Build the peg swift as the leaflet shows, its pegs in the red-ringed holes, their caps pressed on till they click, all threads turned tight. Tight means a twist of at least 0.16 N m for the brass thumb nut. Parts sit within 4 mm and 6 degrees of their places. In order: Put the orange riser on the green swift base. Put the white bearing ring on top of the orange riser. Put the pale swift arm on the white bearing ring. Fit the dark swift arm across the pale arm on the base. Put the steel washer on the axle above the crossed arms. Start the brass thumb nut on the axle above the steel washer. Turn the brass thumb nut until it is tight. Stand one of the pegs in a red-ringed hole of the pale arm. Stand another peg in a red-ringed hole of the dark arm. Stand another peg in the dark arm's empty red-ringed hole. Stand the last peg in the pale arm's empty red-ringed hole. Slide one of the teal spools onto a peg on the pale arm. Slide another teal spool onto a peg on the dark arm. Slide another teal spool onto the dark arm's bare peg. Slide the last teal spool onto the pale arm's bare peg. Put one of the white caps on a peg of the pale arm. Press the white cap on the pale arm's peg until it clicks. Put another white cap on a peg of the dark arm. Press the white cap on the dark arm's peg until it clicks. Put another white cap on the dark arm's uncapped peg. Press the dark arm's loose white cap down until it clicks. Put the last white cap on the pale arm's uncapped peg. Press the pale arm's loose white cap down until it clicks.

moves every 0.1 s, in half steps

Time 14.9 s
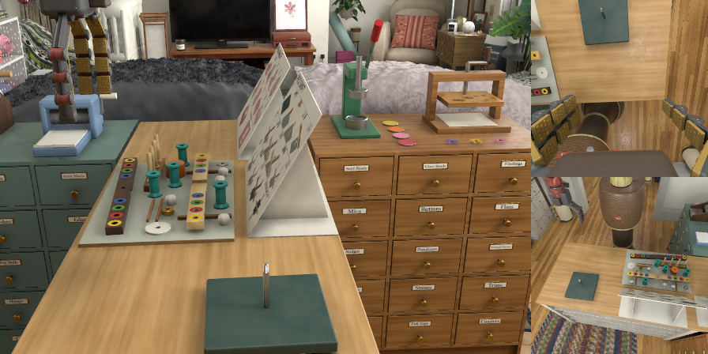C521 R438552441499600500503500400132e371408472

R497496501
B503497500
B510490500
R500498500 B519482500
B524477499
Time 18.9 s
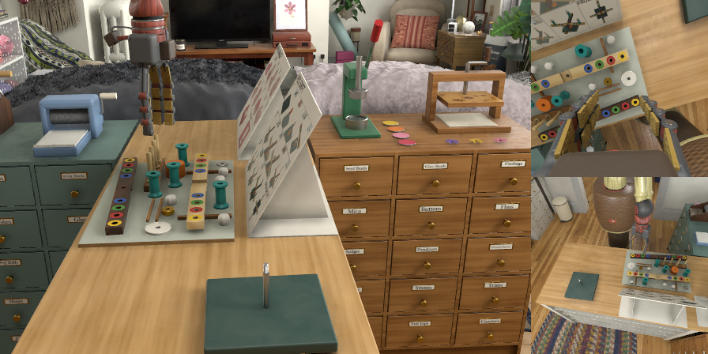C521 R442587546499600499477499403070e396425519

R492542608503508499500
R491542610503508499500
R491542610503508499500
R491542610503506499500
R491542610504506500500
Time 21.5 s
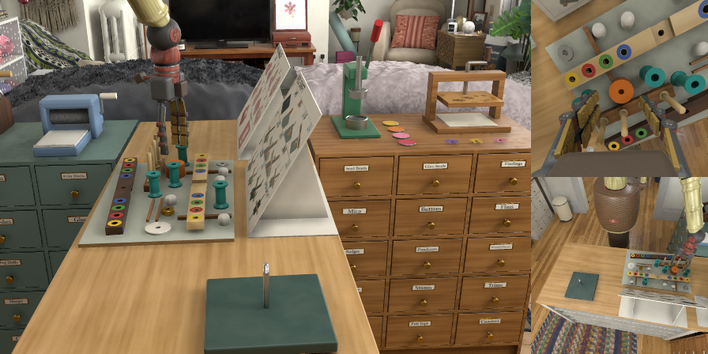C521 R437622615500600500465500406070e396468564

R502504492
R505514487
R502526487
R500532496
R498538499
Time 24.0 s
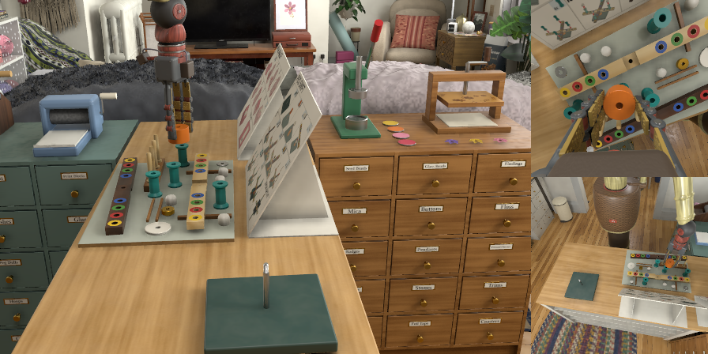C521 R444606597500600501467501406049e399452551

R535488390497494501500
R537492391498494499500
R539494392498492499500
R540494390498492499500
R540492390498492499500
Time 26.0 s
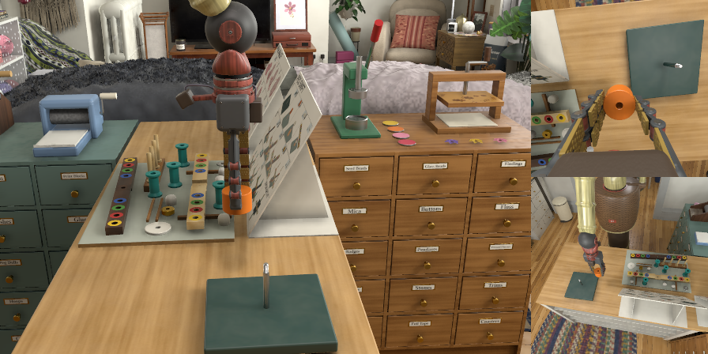C521 R485603485499600501500501400049e423447486

R540494390498494499500
R539496392498494499500
R538504394
R534512401499496497500
R525522428
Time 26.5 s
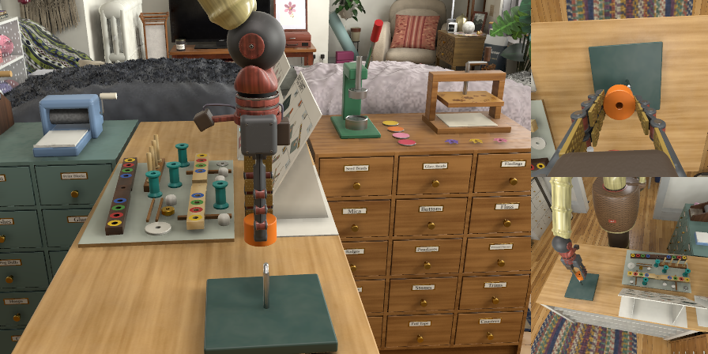C521 R495605459500600501504501400049e427453471

R512528459498498499500
R503520486
hold
R498496504
hold
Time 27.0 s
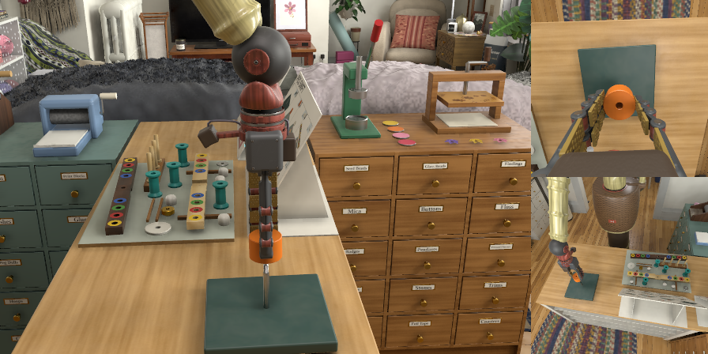C521 R497608456500600500505500400049e429458468

hold
hold
hold
hold
hold
R498504504
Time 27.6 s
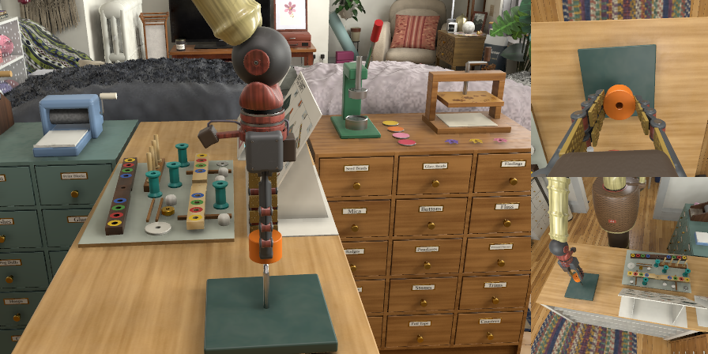C521 R497609456500600500505500400049e429458468

R498514504
R498518504
R499518502
R497520501
R496524500
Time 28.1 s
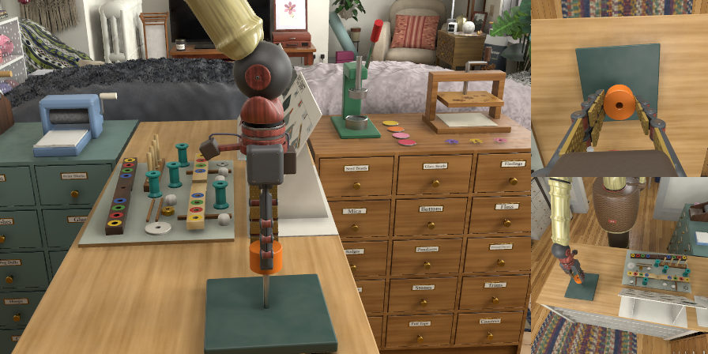C521 R497614456500600500505500400049e430462468

R498532499
R498540499
R497546501
R497546501
R497544501
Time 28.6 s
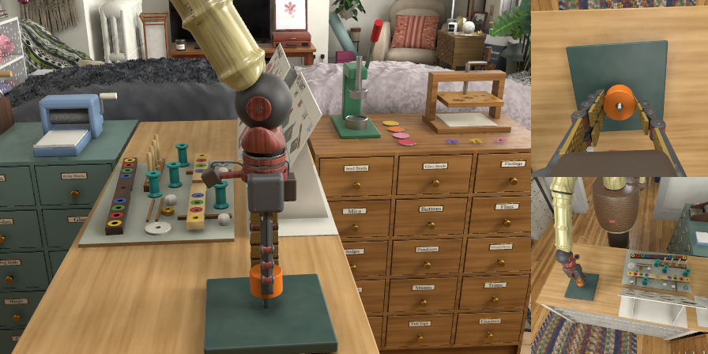C521 R497626456500600500505500400049e433471467

R497542501
R497532501
R497520501
R497506501
hold
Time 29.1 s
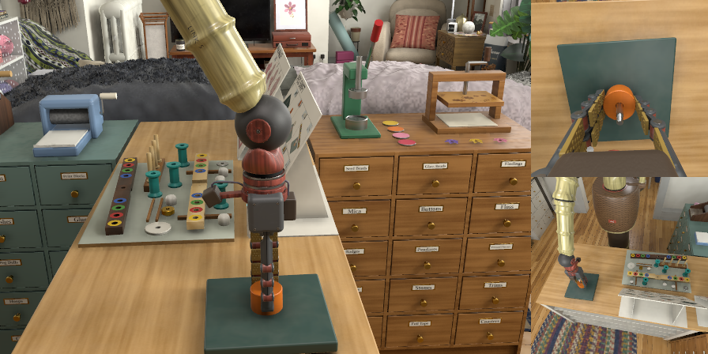C521 R497632456500600500505500400049e435477467

hold
hold
R499496502500500500521
hold
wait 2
R497496501
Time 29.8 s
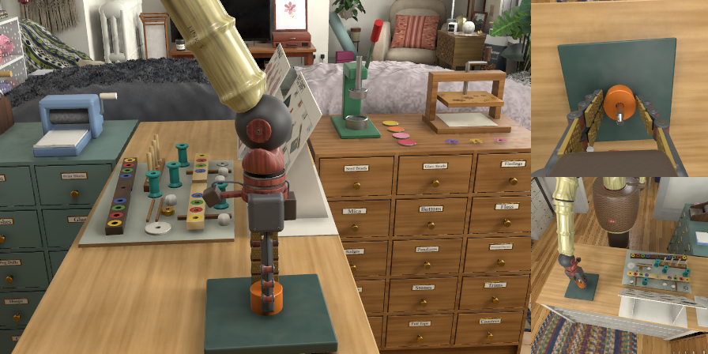C521 R497632456500600500505500400060e435477467

hold
hold
hold
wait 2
R497472501
R495448502
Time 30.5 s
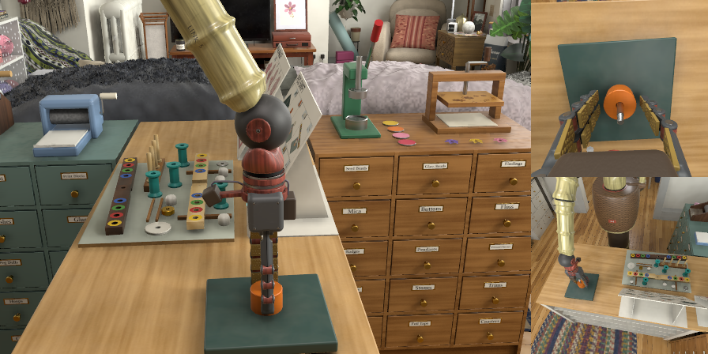C521 R496631456500600500505500400070e435476467

R487430507
R467436517500504500503
R442452535500508500500
R417472552500512500500
R406492567501516503500
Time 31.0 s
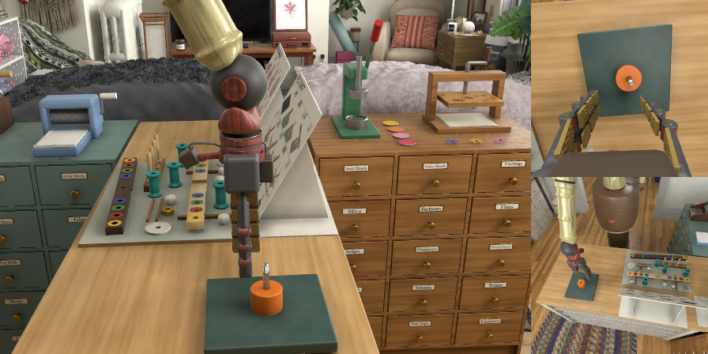C521 R486618463501600500500500400072e429460471

R407500569502520501500
R413506575502524501500
R414510577502526501500
R419510585501528503500
R423510586501530503500
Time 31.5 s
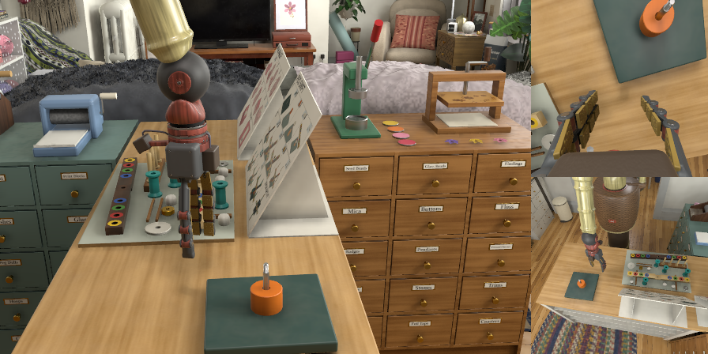C521 R464620482500600500479500402073e423453483

R432508591500532500500
R432510594502532501500
R440508597502530501500
R443510599502528501500
R452508604503526499500
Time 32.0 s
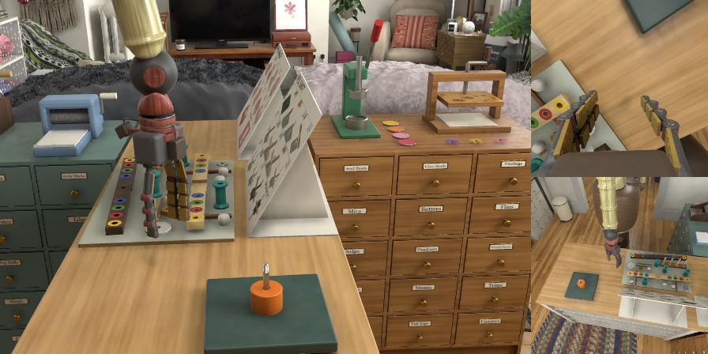C521 R450623504500600499456499410073e419453501

R456510605502522501500
R460512605502518501500
R467518600502514501500
R477526576502510501500
R487530547502506501500
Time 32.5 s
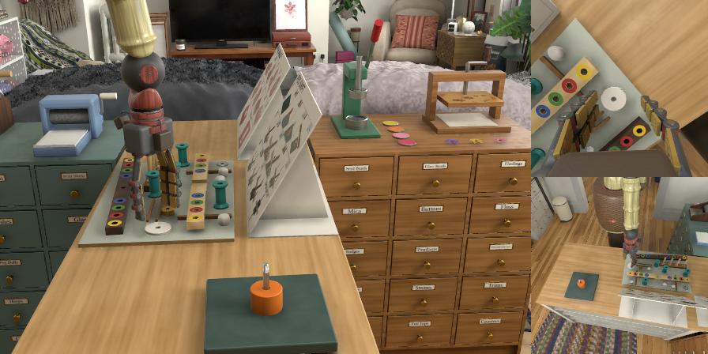C521 R440628532500600499441499419073e415457521

R495520520503504499500
R498506504
hold
hold
hold
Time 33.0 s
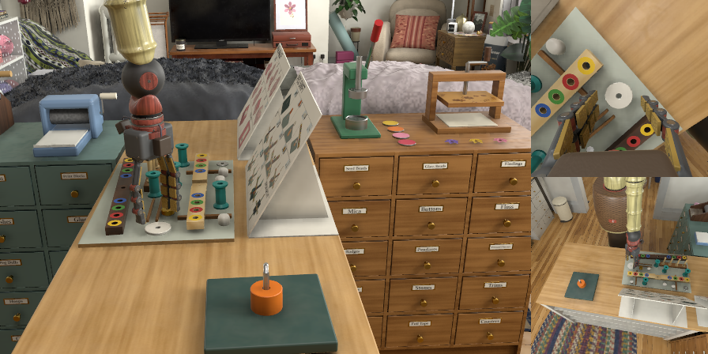C521 R439631534500600500440500420073e415459523

R499514502
R499530502
R496536498
R499528497
R497514496
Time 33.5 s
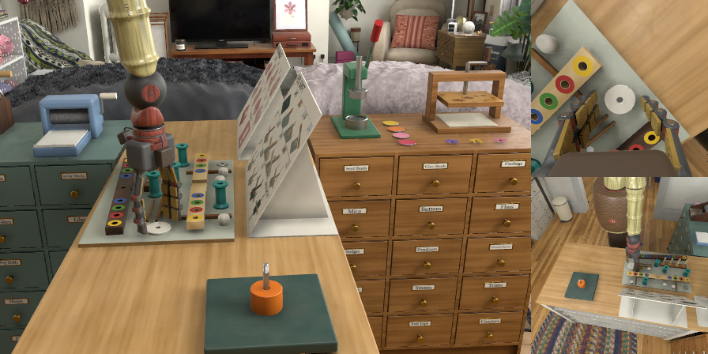C521 R439638535500600500440500420073e417466524

hold
hold
R498498499500500500471
R498498499
hold
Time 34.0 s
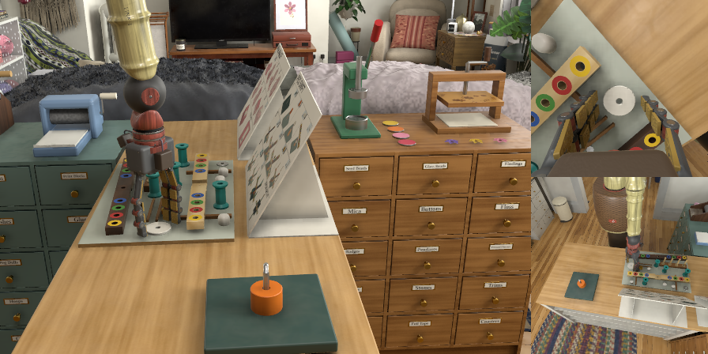C521 R439639534500600500440500420073e418467525

hold
hold
hold
hold
hold
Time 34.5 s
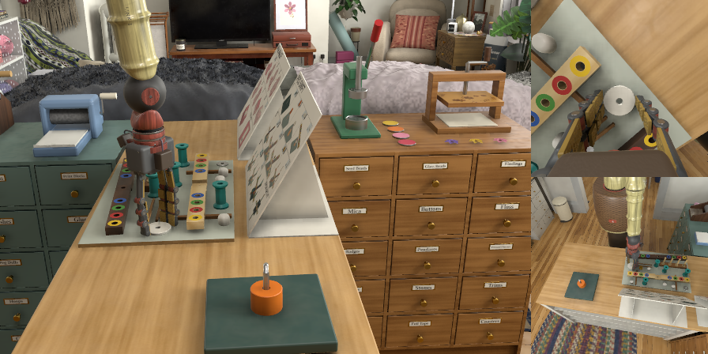C521 R439638534500600500440500420055e417466525

hold
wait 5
R499496497
hold
Re516504504
hold
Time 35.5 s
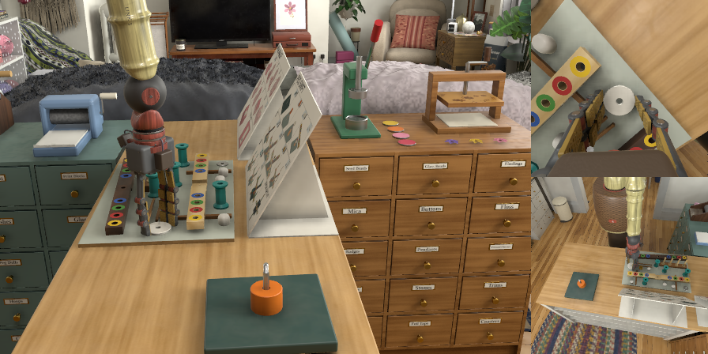C521 R439638534500600500440500420054e418466525

hold
hold
R499474497
R501450494
R514432478500496500500
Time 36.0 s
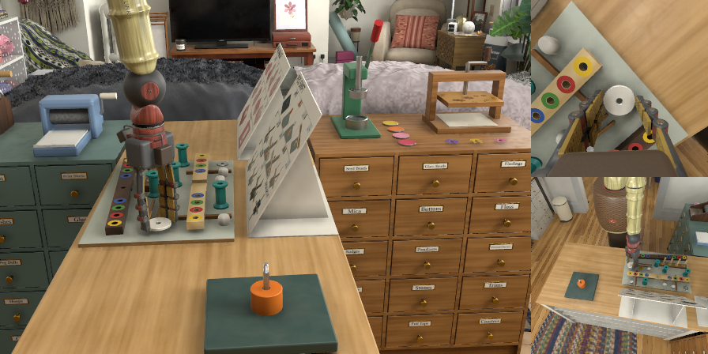C521 R440634534500600500440500420054e417462524

R525434459500494500500
R543442437500490500500
R556454421500486500500
R560466412499482502500
R563472411498480499500
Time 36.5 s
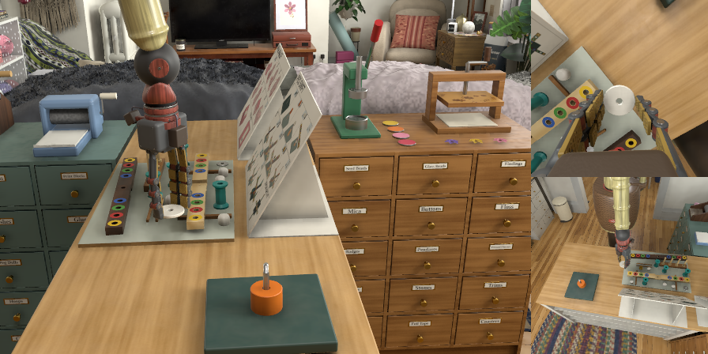C521 R451621518500600501448501415054e419452509

R563476411498476499500
R561476410498474499500
R563476411498472499500
R564476409498470499500
R562478408498468499500
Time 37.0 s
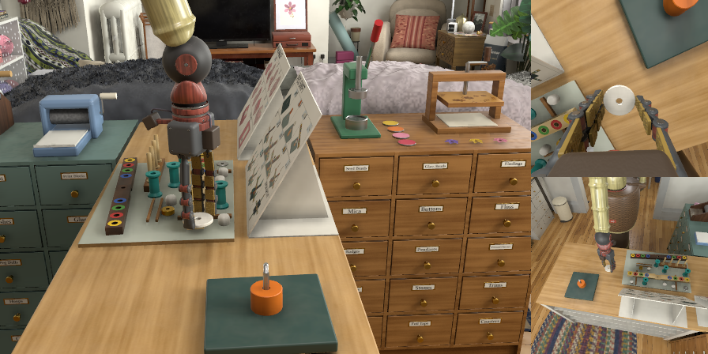C521 R465617498500600501467501406054e423451492

R564478409498468499500
R563476411498472499500
R563476411498474499500
R560476412498476499500
R563476411498480499500
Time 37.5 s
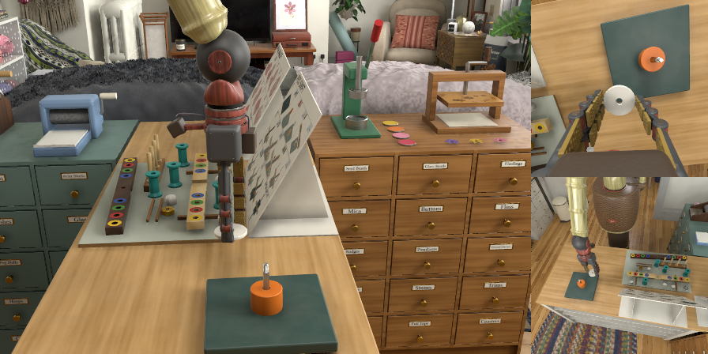C521 R484611474500600500494500400054e426453478

R562482413498482499500
R557490419498486499500
R541506440498490499500
R525516463
R509512487499498497500
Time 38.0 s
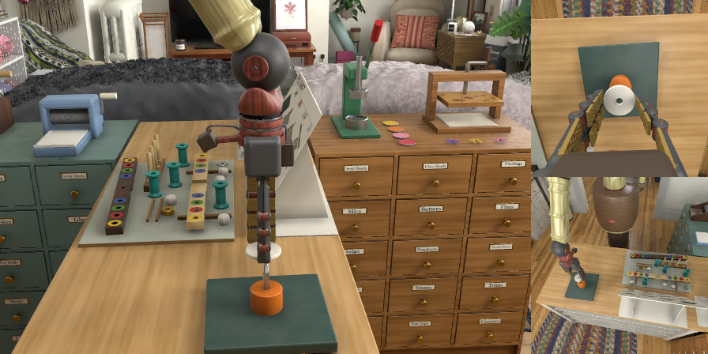C521 R496611456499600500505500400054e430460468

R499502497
hold
R496496503500500500500
hold
R499502502
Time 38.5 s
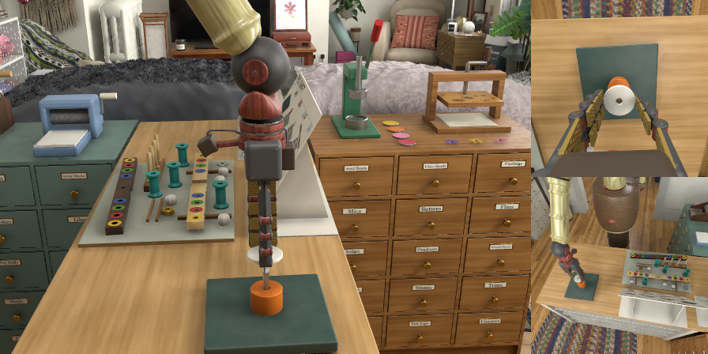C521 R496612456500600500505500400054e430460467

R499506502
R497506501
hold
R497498501
hold
hold
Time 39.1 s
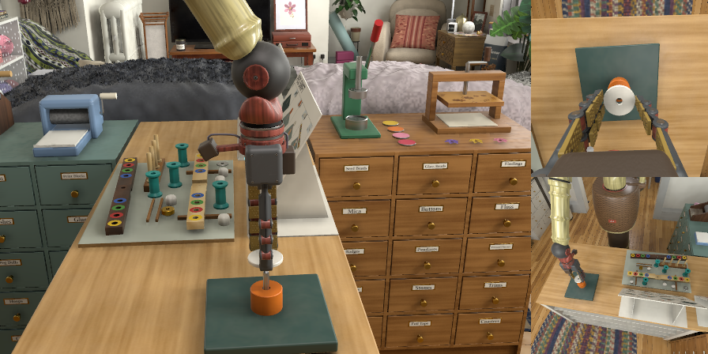C521 R496614456500600500505500400054e430462467

hold
hold
R497496501
R496496503
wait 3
R500504500
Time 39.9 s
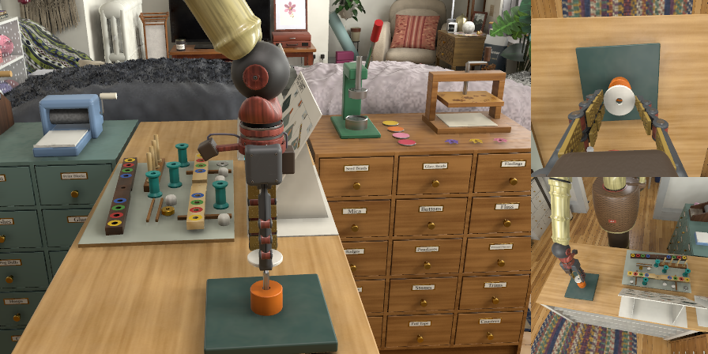C521 R496614456500600500505500400054e430461468

R501512498
R498522499
R498528499
R497538501
R497546501
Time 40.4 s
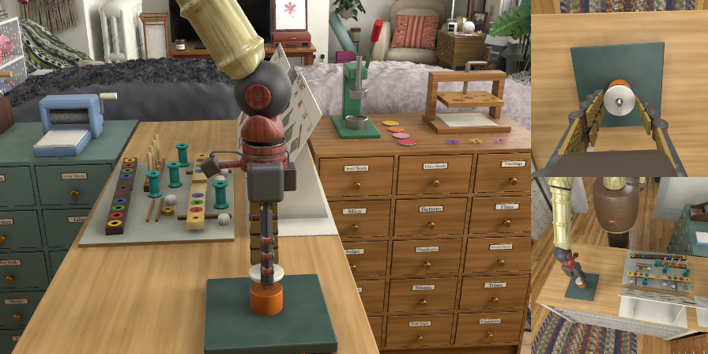C521 R497622456500600500505500400054e432467467

R497538501
R497522501
R497506501
hold
hold
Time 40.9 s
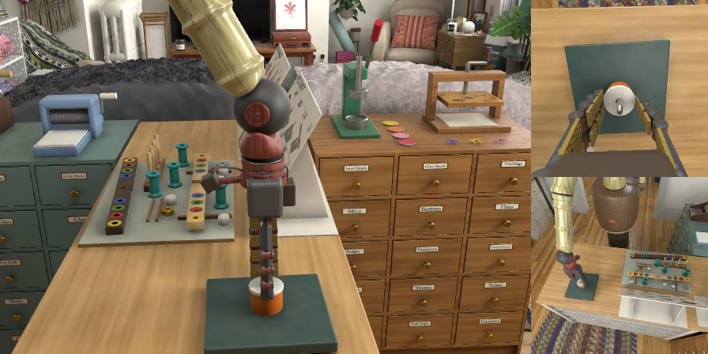C521 R497626456500600500505500400054e434472467

R497496501500500500518
hold
hold
hold
hold
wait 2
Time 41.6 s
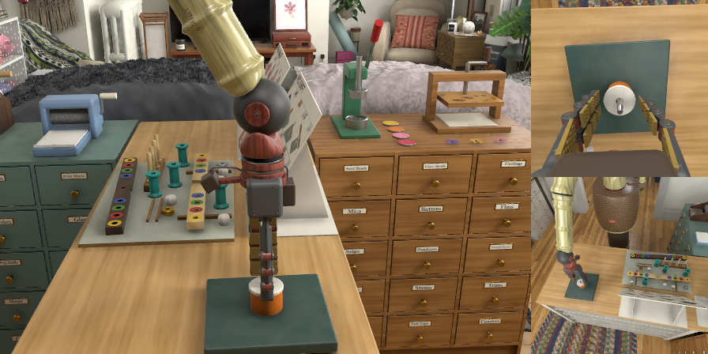C521 R496626456500600500505500400070e434472467

hold
hold
hold
R498470499
R496442503
R496420512500502500500
